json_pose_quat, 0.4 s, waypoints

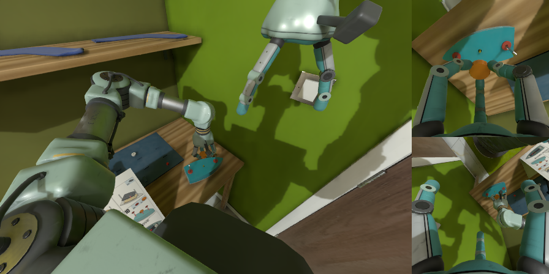R 383 23 537, 0 0 -100, 0 100 0, 142, tips 0 -82 147, 71 41 147, -71 41 147. L 470 223 147, 0 1 -100, -93 36 0, 32, tips 0 23 146, 22 -12 146, -21 -13 146. Base. Camera 100 36 666, 65 30 -70, 42 -91 0
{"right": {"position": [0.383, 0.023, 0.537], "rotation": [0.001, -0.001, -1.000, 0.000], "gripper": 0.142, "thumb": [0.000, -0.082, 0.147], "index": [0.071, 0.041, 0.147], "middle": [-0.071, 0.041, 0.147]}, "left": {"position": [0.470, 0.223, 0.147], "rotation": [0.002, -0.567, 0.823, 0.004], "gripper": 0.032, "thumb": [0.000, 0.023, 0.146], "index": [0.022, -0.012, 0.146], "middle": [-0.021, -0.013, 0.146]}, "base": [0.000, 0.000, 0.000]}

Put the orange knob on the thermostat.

{"right": {"position": [0.383, 0.024, 0.537], "rotation": [0.000, -0.001, -1.000, 0.000]}, "left": {"position": [0.470, 0.222, 0.135], "rotation": [0.001, -0.567, 0.824, 0.002], "gripper": 0.017, "thumb": [0.000, 0.010, 0.140], "index": [0.004, -0.002, 0.138], "middle": [-0.003, -0.003, 0.137]}}
